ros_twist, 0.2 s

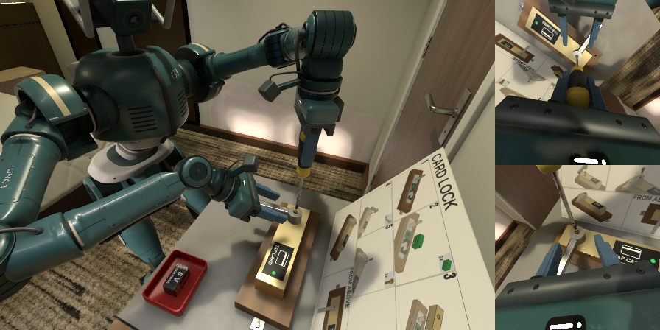R 499 -8 118, 60 58 -55, 70 -72 -1, 58. L 530 24 255, -1 0 -100, -59 81 0, 29. Base. Camera 673 -367 524, -47 65 -59, 81 59 1

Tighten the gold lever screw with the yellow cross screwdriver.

right_twist: {linear: {x: 0.000, y: 0.000, z: 0.000}, angular: {x: 0.00, y: 0.00, z: 0.00}}
right_gripper: {position: 0.058}
left_twist: {linear: {x: 0.002, y: -0.003, z: 0.000}, angular: {x: 0.01, y: -0.01, z: 2.17}}
left_gripper: {position: 0.000}
cmd_vel: {linear: {x: 0.000, y: 0.000}, angular: {z: 0.00}}
